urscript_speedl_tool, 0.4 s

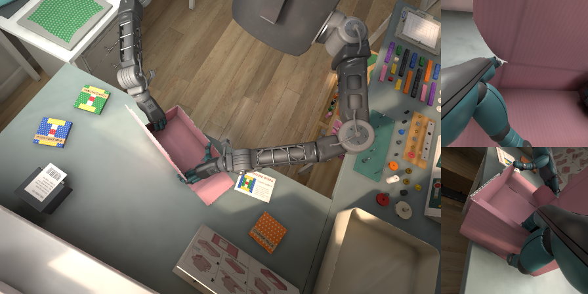R -124 1006 467, 4 100 -7, 64 -8 -76, 4, tips 15 40 122, 20 58 124, 4 59 124, -12 60 121. L 20 983 308, -45 68 57, 67 -16 72, 96, tips 19 37 106, 19 -132 105, 4 -130 108, -12 -131 105. Base. Camera 1814, 12 93 34, 99 -13 0

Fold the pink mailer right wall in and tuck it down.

speedl(in_tool([0.000, 0.000, 0.000, 0.00, 0.00, 0.00]), a=5) # right
rq_move(255) # right
set_thumb([0.000, 0.000, 0.000]) # right
set_index([0.000, 0.000, 0.000]) # right
set_middle([0.000, -0.003, -0.002]) # right
set_ring([0.000, 0.000, 0.000]) # right
speedl(in_tool([-0.019, 0.020, 0.024, -0.20, -0.01, -0.19]), a=5) # left
rq_move(0) # left
set_thumb([-0.004, -0.001, 0.000]) # left
set_index([0.004, 0.003, 0.003]) # left
set_middle([0.000, 0.000, 0.000]) # left
set_ring([0.000, 0.000, 0.000]) # left
set_base([0.000, 0.000, 0.000])
